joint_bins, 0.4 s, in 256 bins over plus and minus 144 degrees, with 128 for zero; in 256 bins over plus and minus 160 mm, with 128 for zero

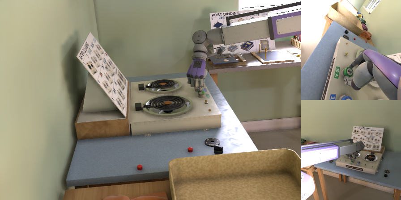R joints 13 79 168 37 -81 -95, 681 -31 88, -1 0 -100, 24 97 -1, 9, tips 14 26 122, 15 66 123, 7 34 82, -9 30 74, -17 31 65. Torso joints 692. Base. Camera 732 1395 662, 11 -91 -39, -99 -9 -8

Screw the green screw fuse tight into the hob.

124 127 64 115 154 173 0 129 132 127 128 125 127 128 127 124 128 127 126 128 127 125 128 128 128 128
